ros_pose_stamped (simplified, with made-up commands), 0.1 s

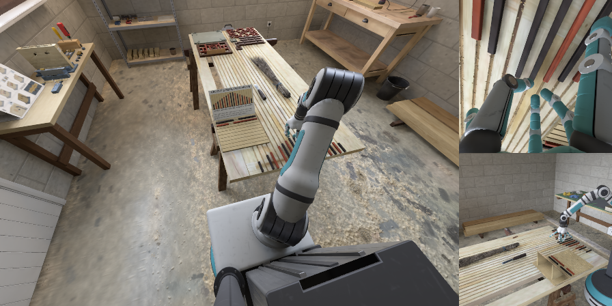R 520 -368 806, 0 -3 -100, 52 85 -2, 20, tips 0 -18 146, 111 -36 131, 10 14 147, -11 14 146, -112 -37 130. Base. Head -15 56. Camera 11 166 1538, 54 -14 -83, -26 -97 0
pose: {position: {x: 0.5202, y: -0.3679, z: 0.8059}, orientation: {x: 0.269, y: 0.963, z: -0.012, w: 0.003}}
gripper: {position: 0.0198}
thumb: {thumb_x: 0.0000, thumb_y: -0.0181, thumb_z: 0.1464}
index: {index_x: 0.1115, index_y: -0.0359, index_z: 0.1306}
middle: {middle_x: 0.0104, middle_y: 0.0141, middle_z: 0.1465}
ring: {ring_x: -0.0109, ring_y: 0.0143, ring_z: 0.1464}
little: {little_x: -0.1122, little_y: -0.0367, little_z: 0.1295}
base: {forward: 0.0000, left: 0.0000, turn_left: 0.000}
head: {pan: -0.260, tilt: 0.978}

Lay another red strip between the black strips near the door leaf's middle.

pose: {position: {x: 0.5496, y: -0.3377, z: 0.8080}, orientation: {x: 0.344, y: 0.939, z: -0.009, w: 0.004}}
thumb: {thumb_x: 0.0000, thumb_y: -0.0182, thumb_z: 0.1464}
index: {index_x: 0.1132, index_y: -0.0365, index_z: 0.1287}
middle: {middle_x: 0.0107, middle_y: 0.0143, middle_z: 0.1463}
ring: {ring_x: -0.0110, ring_y: 0.0140, ring_z: 0.1465}
little: {little_x: -0.1116, little_y: -0.0361, little_z: 0.1301}
base: {forward: 0.0002, left: 0.0001, turn_left: 0.000}
head: {pan: -0.257, tilt: 0.978}
